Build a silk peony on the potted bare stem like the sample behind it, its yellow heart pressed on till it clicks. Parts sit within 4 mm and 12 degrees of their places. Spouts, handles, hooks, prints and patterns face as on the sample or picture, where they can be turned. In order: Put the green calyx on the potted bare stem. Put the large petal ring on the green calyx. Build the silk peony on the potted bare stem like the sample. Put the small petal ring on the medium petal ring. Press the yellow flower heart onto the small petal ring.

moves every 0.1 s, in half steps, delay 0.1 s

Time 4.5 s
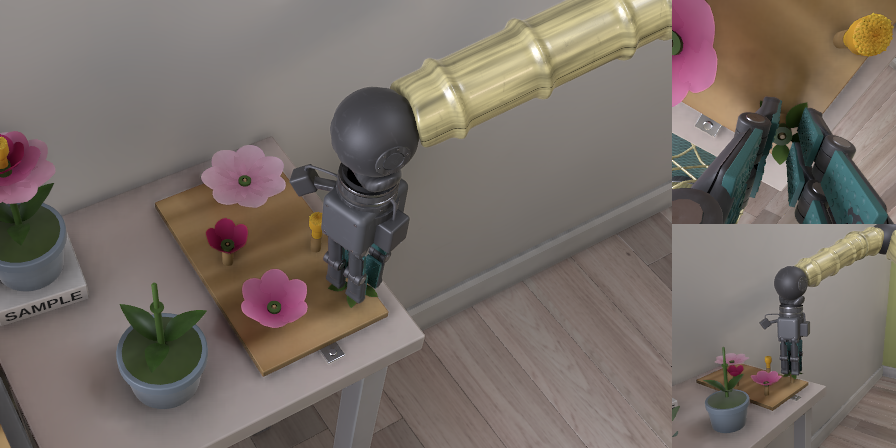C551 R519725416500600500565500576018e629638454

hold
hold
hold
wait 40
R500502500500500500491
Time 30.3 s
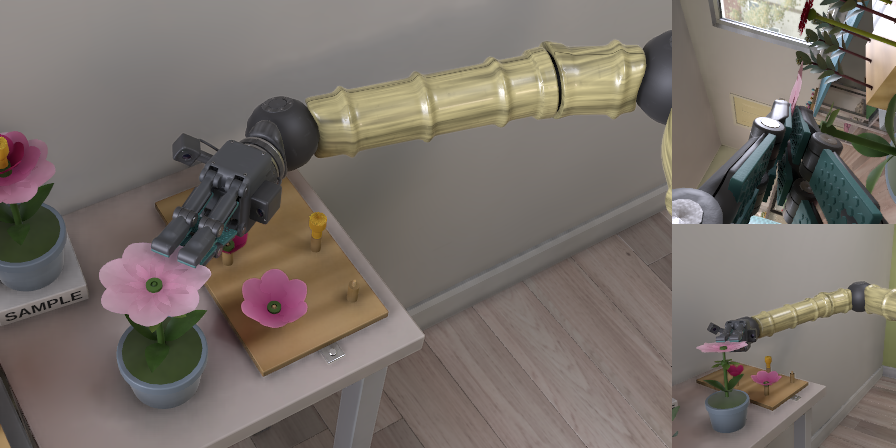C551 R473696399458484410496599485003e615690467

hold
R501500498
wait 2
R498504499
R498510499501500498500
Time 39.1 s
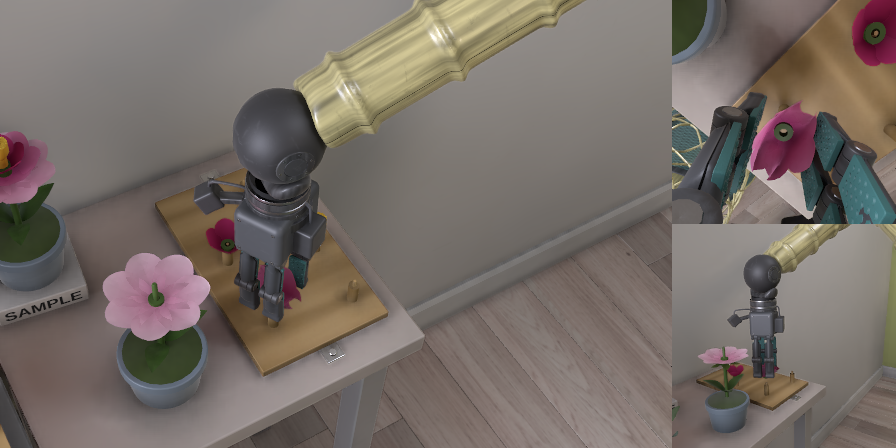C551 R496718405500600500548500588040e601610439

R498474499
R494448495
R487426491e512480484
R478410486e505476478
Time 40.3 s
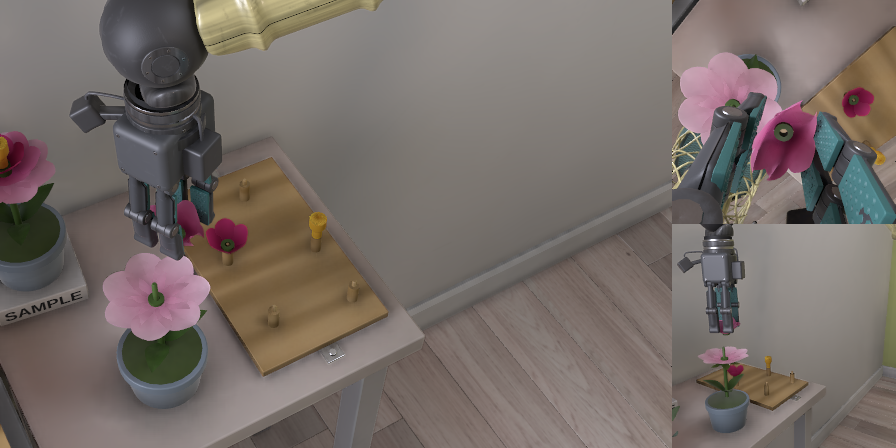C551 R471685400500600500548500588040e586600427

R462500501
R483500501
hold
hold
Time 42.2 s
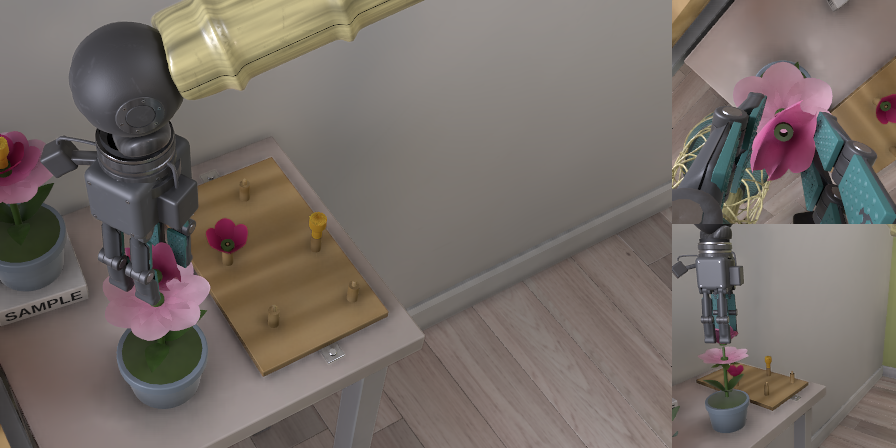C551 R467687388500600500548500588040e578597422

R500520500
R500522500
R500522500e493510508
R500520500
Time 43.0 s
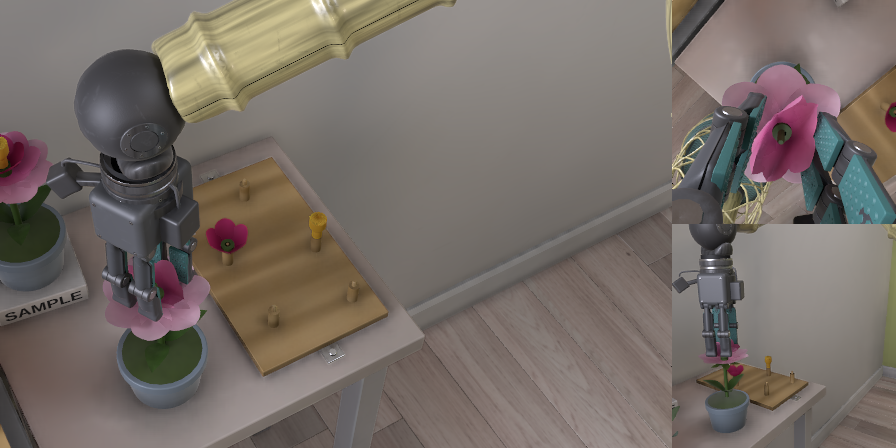C551 R467694388500600500548500588040e577599423

R500502500500500500522
R498504499500500500540
R498508499500500500540
R500510500500500500535
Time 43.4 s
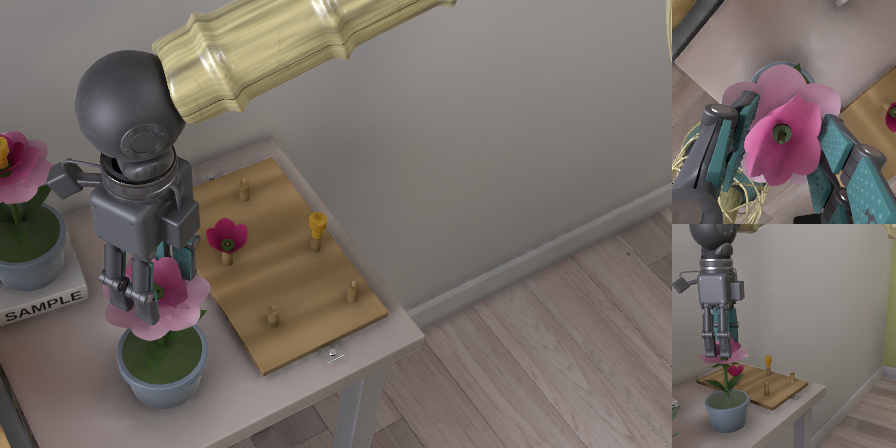C551 R467694388500600500548500588060e576599423

hold
R500502500
hold
hold
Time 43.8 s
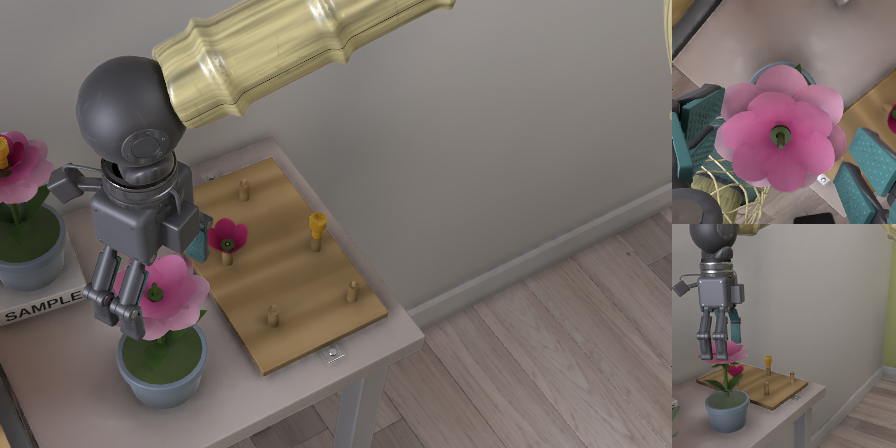C551 R467696388500600500548500588095e576600423

hold
hold
hold
hold
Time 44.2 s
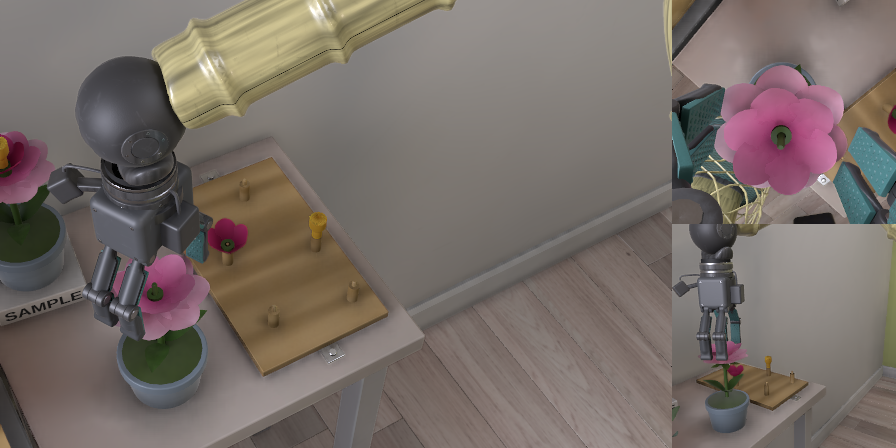C551 R467696388500600500548500588095e576600423

hold
hold
hold
hold
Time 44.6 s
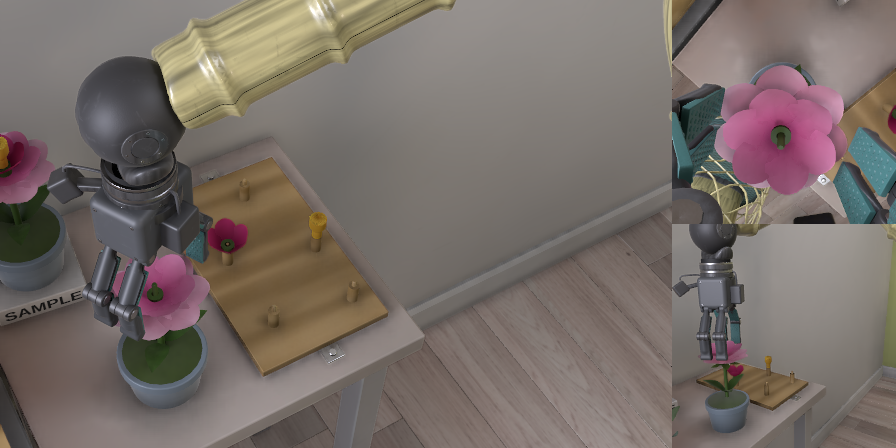C551 R467696388500600500548500588095e576600423

hold
hold
hold
R501490498
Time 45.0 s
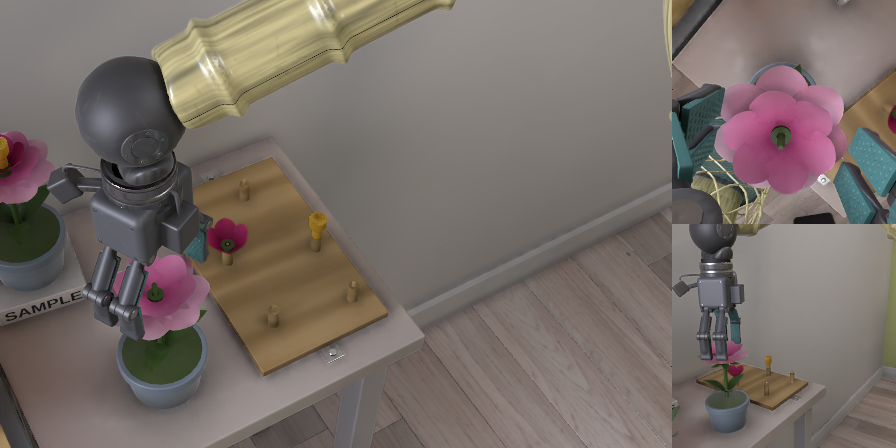C551 R467696388500600500548500588095e576600423

R501476498
R502458501500502500500
R502448507500504500500e518490497
R510456525500506500500e526496507
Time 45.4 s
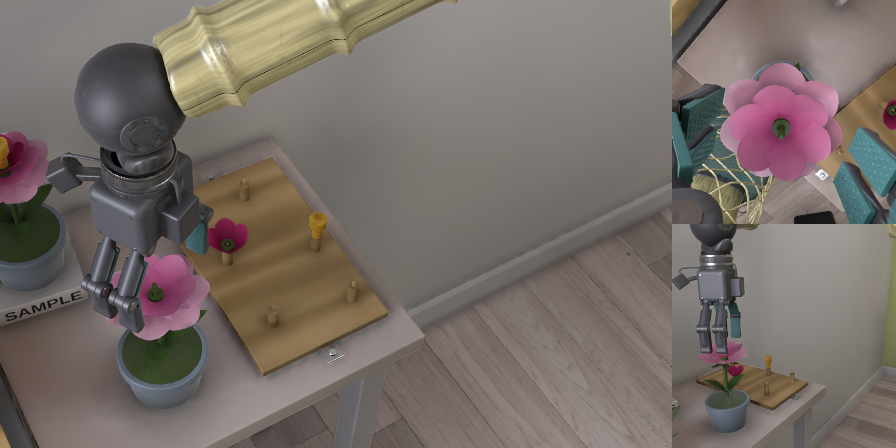C551 R467691388500600500548500588095e578598422

R516474546500510500497e534502513
R526492568500518500500e541506520
R533506581500522500489e546510524
R535524585500526500500e542514525
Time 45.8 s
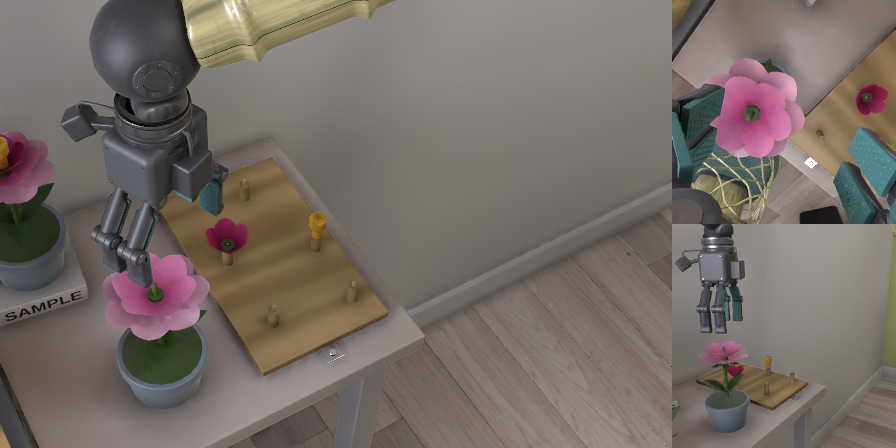C551 R471684397499600500555500583095e585598424

R532542583501530498479e533516523
R527558573501530498500e521518521
R523570565500530500489e514520520
R521578558500528500500e506520521
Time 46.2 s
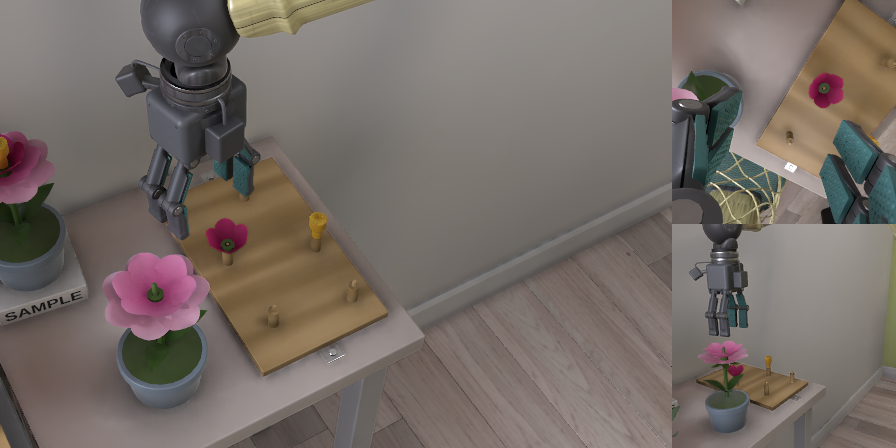C551 R477693415500600500572500570074e592602430

R518580550501526498494e500520518
R513576535503520500500e494518516
R509568521502514501500e490516512
R505550510502508501500e488512508
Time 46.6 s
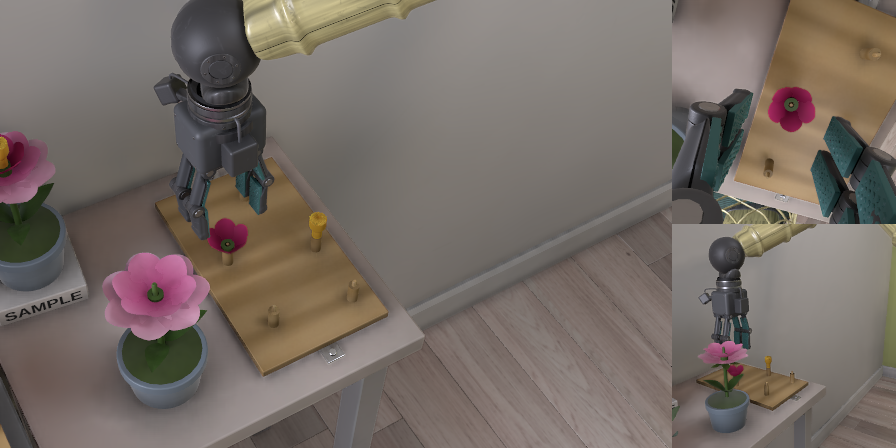C551 R481710426500600500583500555060e593606434

R500530503
R500512500
R501502498500500500500
hold
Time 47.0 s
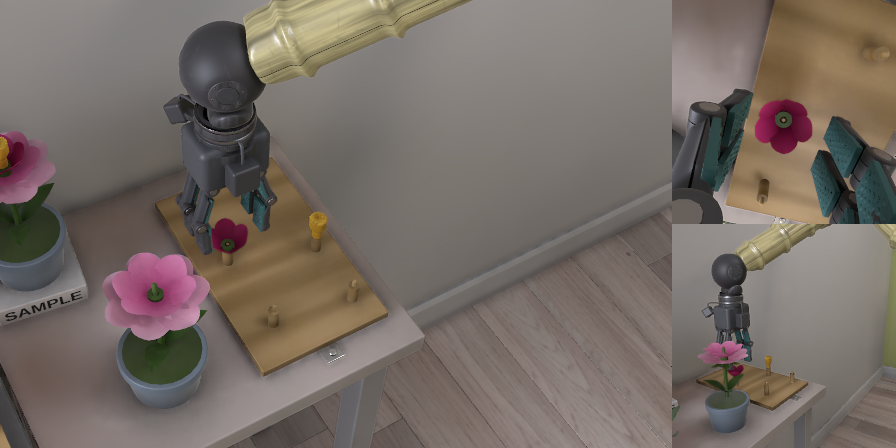C551 R482717427500600500585500552060e591608435

R498500499
hold
hold
R498508499
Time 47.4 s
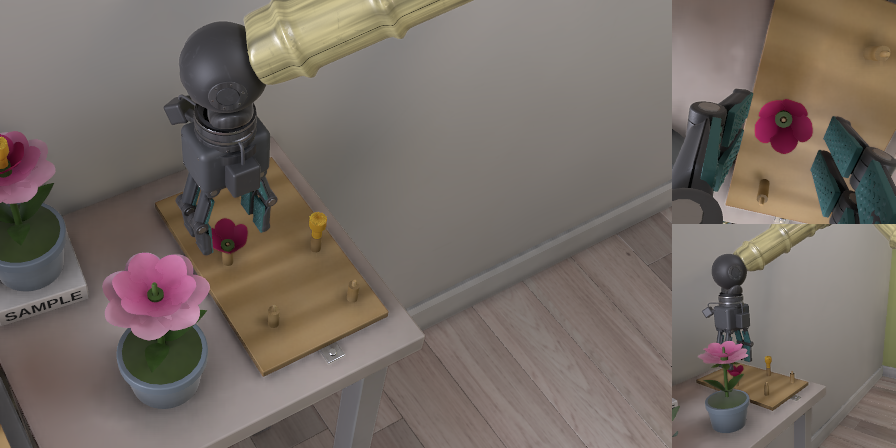C551 R482717427500600500585500552060e591608436

R498516499
R498522499
R500520500500500500491
hold
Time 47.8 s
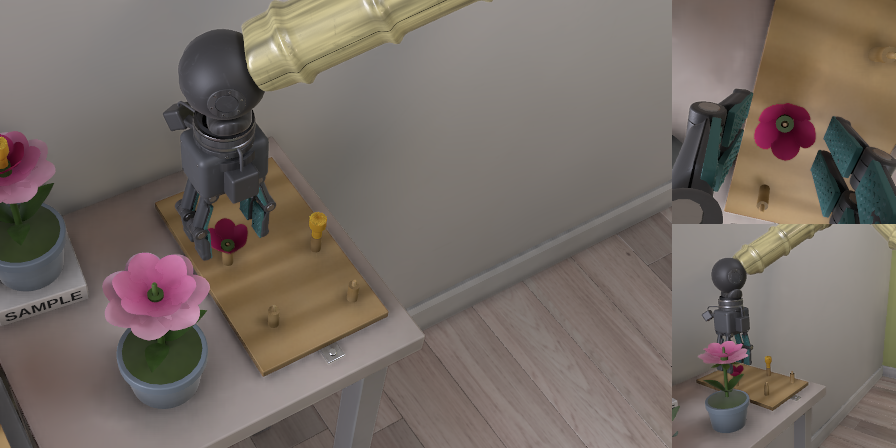C551 R482720427500600500585500552060e589609436

R501500498
R501496498500500500493
R500496500
hold
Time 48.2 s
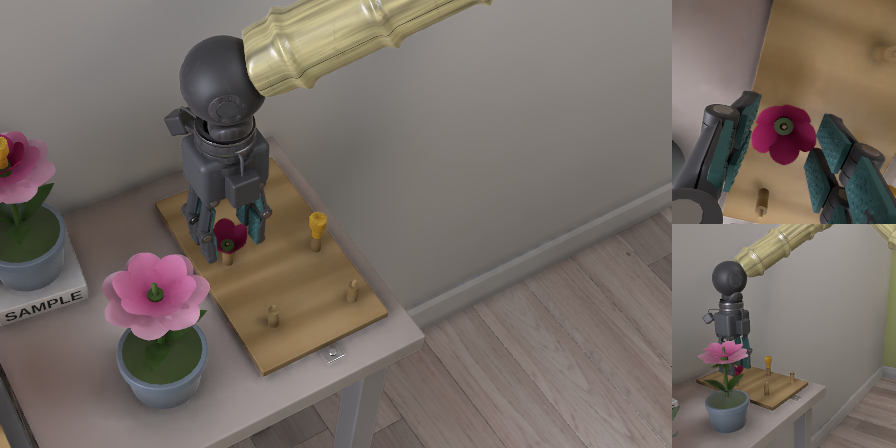C551 R482722427500600500585500552047e589609436

hold
R498500499500500500497
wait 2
R500488500
R498472499e511494499
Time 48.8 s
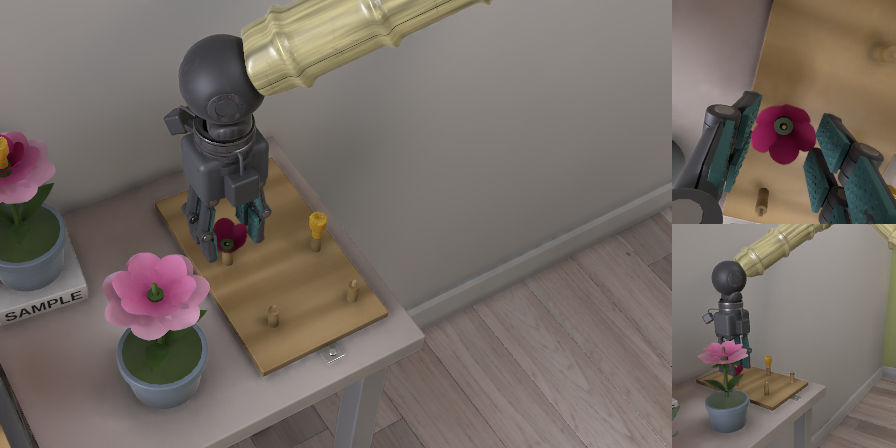C551 R482721427500600500585500552047e589609436

R498448496e518488494
R498430490e520480486
R491416474e514470475
R483412456e503466469
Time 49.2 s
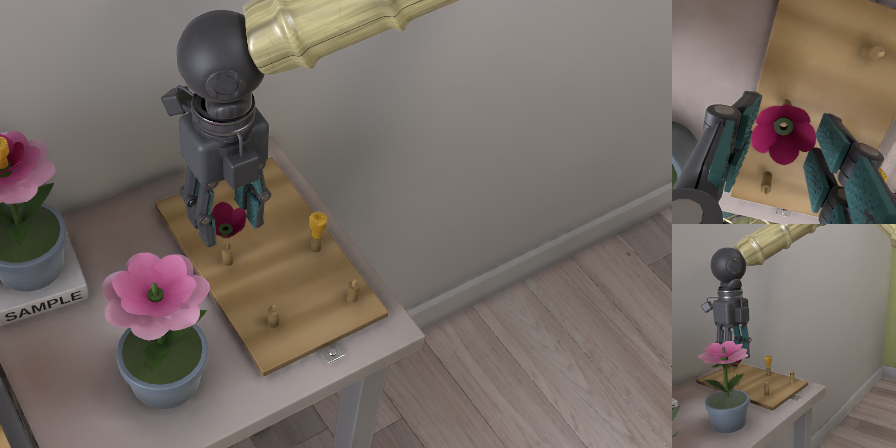C551 R482712426500600500585500552047e592606434

R479416442e493464465
R477422435e487464463
R472424431e481464460
R470432427e477468459
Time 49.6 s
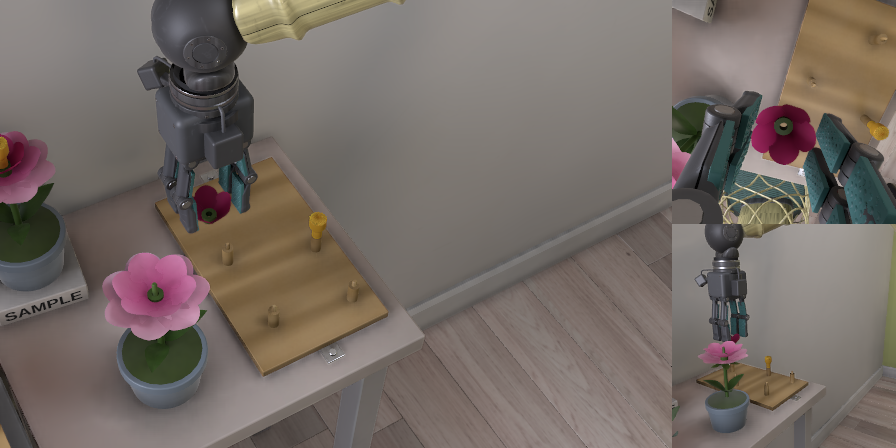C551 R477693415500600500585500552047e592599427

R470452427e470474461
R469474431e466480466
R475488449e470488477
R483496467e481494489
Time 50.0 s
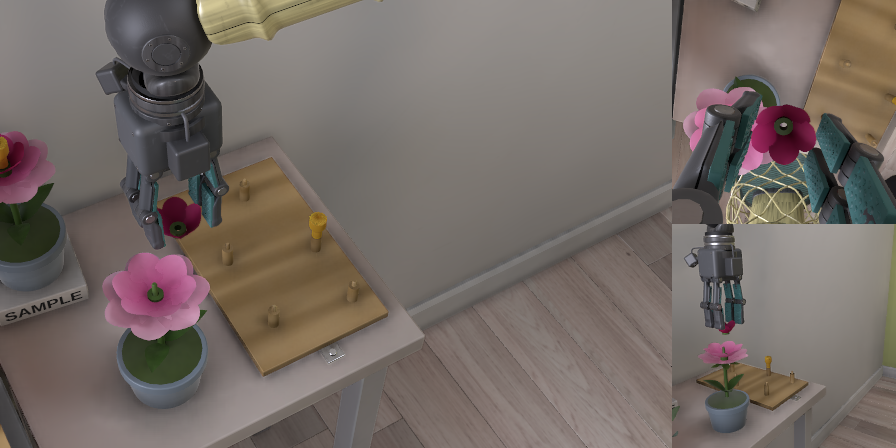C551 R471683400500600500585500552047e586592418

R493500486
hold
hold
hold
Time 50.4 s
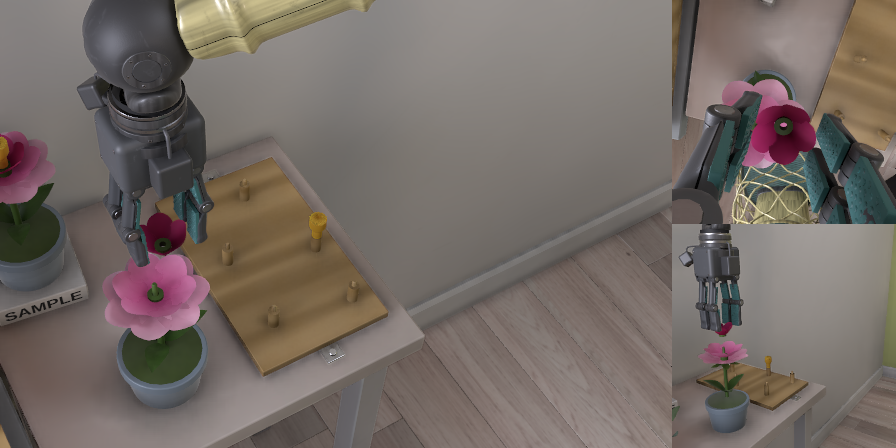C551 R469682395500600500585500552047e583592417

R498498490
R496500480
R493500468
R493502459
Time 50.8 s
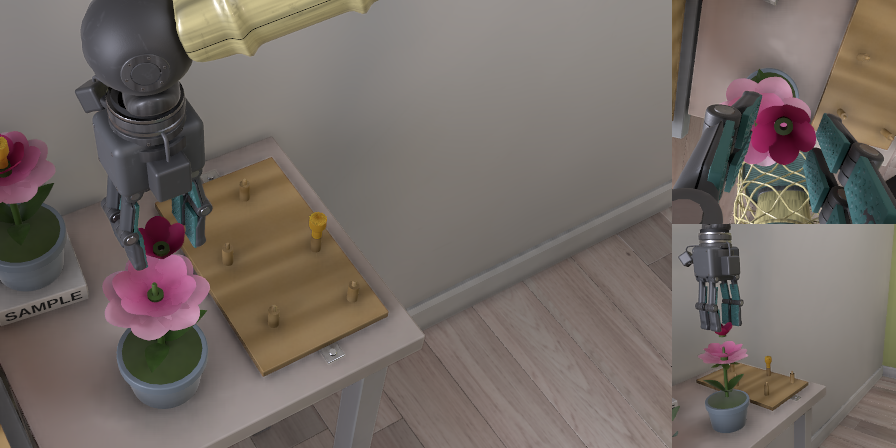C551 R468682394500600500585500552047e582591416

R495508469
R497514485
R500516497e493506505
R500516500e496508507
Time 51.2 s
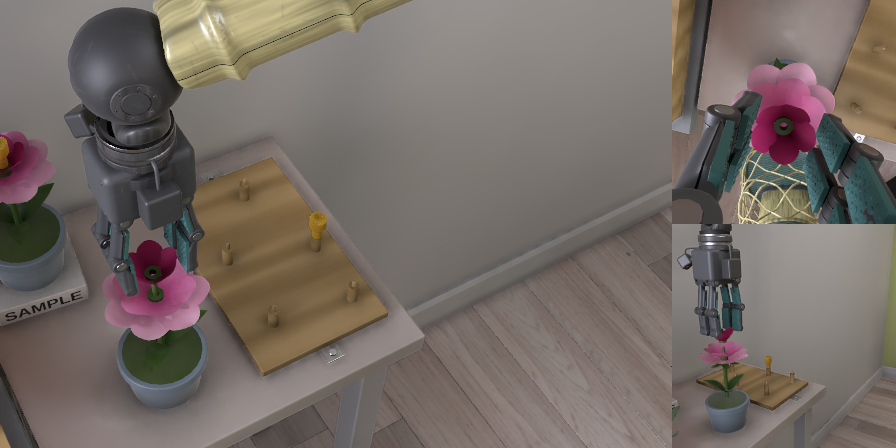C551 R467684388500600500585500552047e580590413

R501516498e496506505
R500516500e495504503
R500516500e495504503
R500516500e495504503
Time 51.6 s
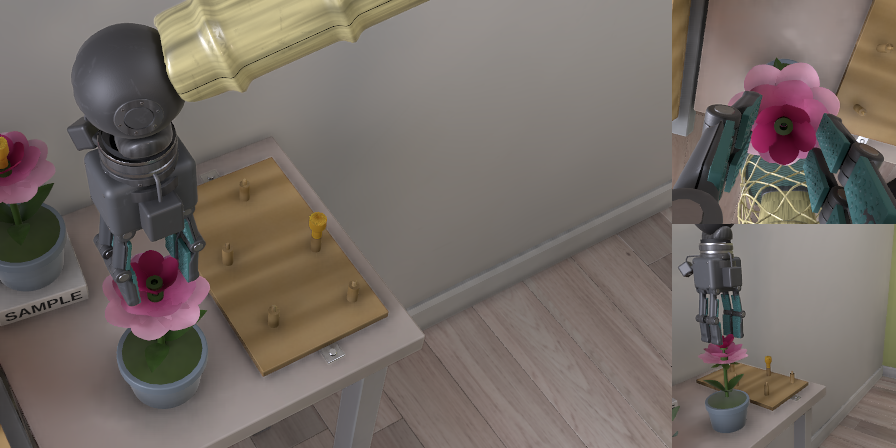C551 R467687387500600500585500552047e579591414

R500510500
hold
R500500497
hold
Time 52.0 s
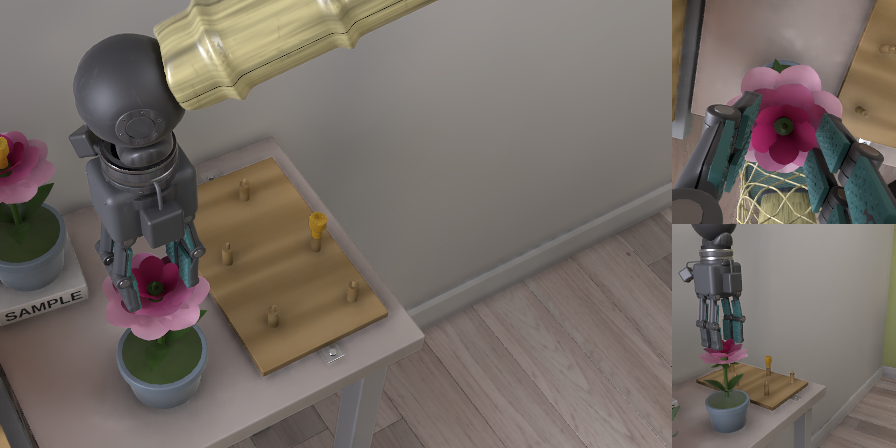C551 R467690388500600500585500552047e578591414

hold
hold
R500500500500500500509
hold
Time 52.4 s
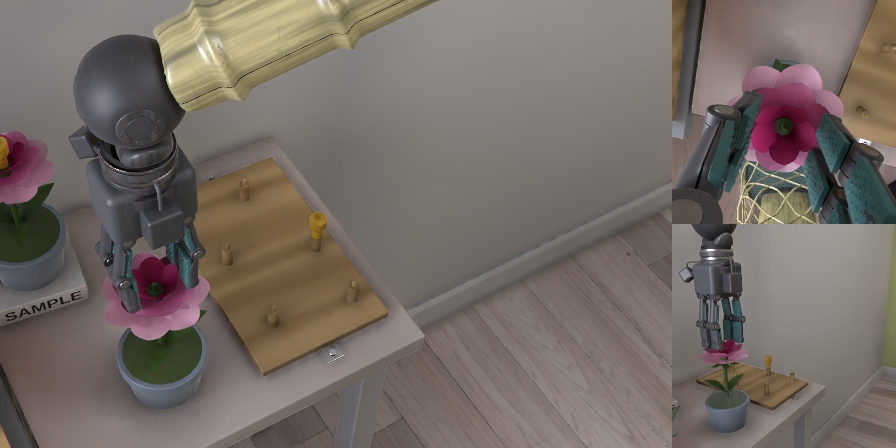C551 R467690387500600500585500552047e578591414

hold
hold
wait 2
R500488500
R502474501
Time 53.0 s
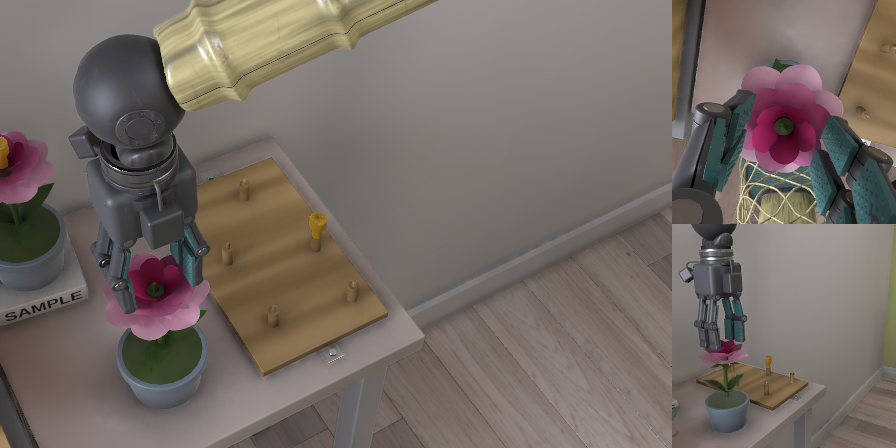C551 R467690387500600500585500552056e578591414

R511462512
R525462527e539498510
R542476549e554506526
R559496567500500500497e568514535
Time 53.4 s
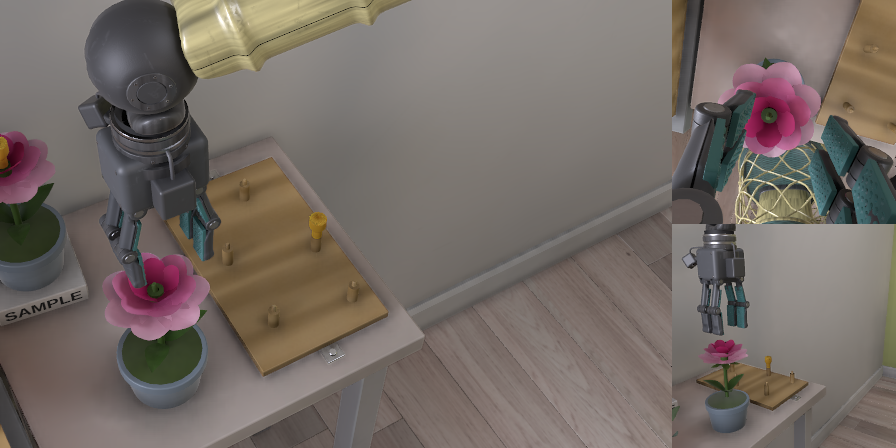C551 R471682391500600500585500552056e583590415

R568512577e575518541
R571522580501500498495e574524540
R567534576e568528540
R565546572501500498493e564532539
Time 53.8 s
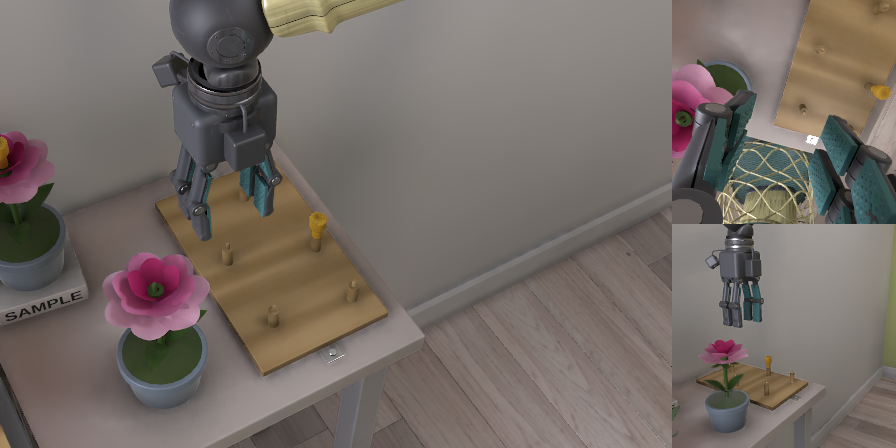C551 R484684406499600500585501552055e599594423

R563554570e560532538
R562558569e557536535
R560560568e555538534
R557562565501500498496e552540532
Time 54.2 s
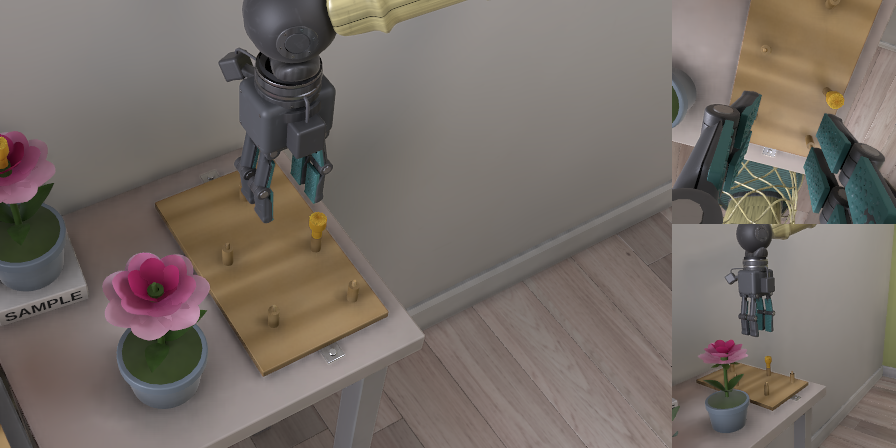C551 R499697423499600500585501552048e612602432

R546568550e535536527
R531570535e516530524
R515556516
R505536504
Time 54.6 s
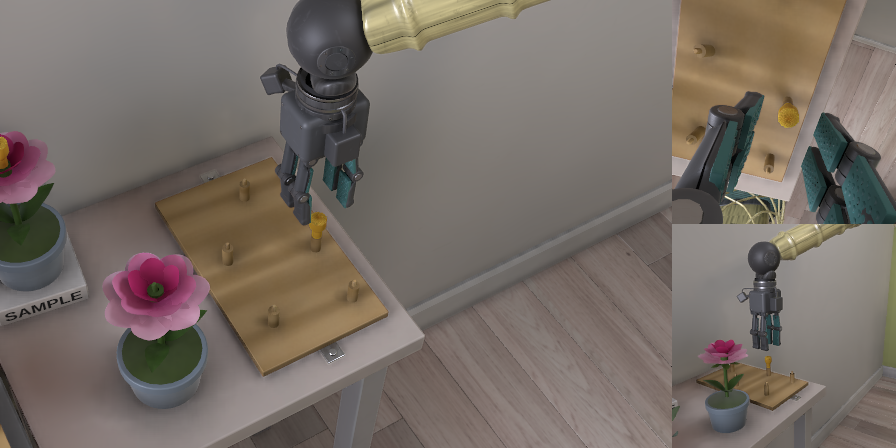C551 R508712433500600500585500552044e620610438

R500518500
hold
hold
hold
hold
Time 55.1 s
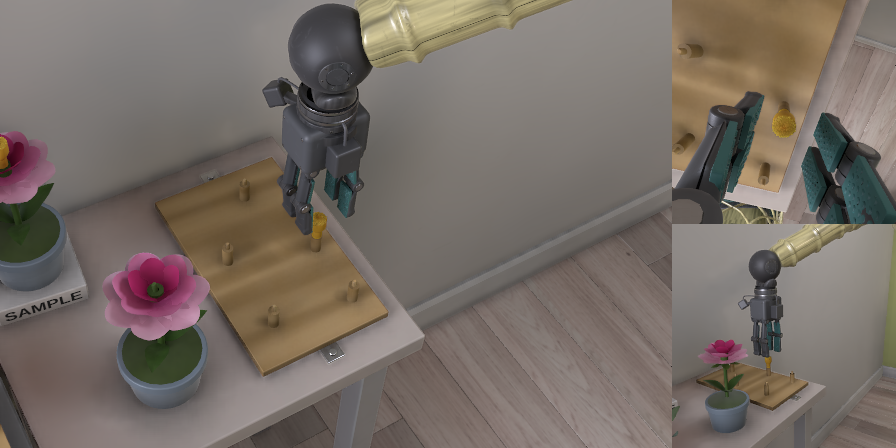C551 R508715434500600500585500552044e619611439

hold
R500498497
hold
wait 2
R500504500500500500487
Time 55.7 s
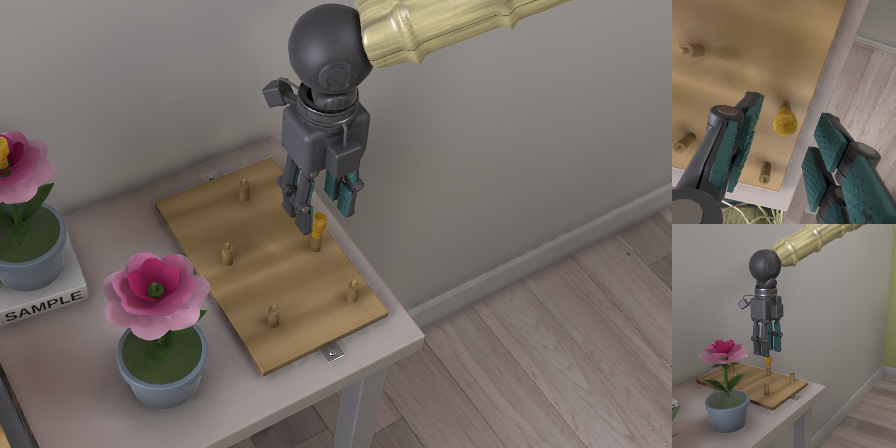C551 R508715433500600500585500552044e619611439

R500510500
R500518500
R500522500
R500520500
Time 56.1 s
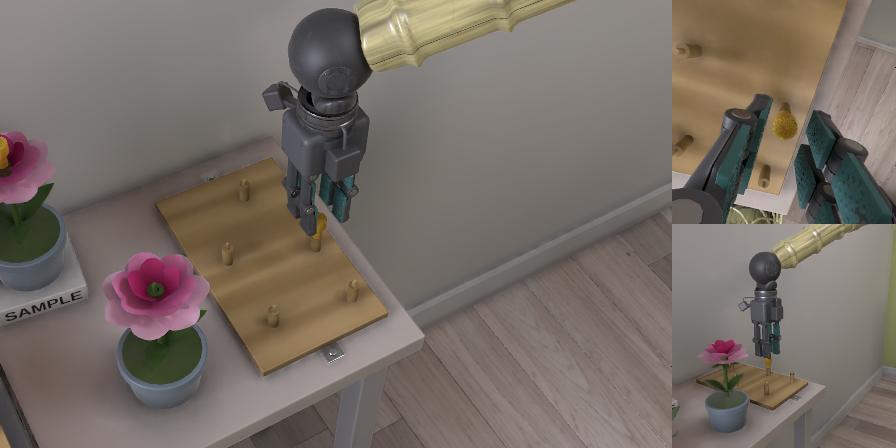C551 R508717433500600500585500552031e618611439

R500516500
hold
R501504498
R501500498500500500492
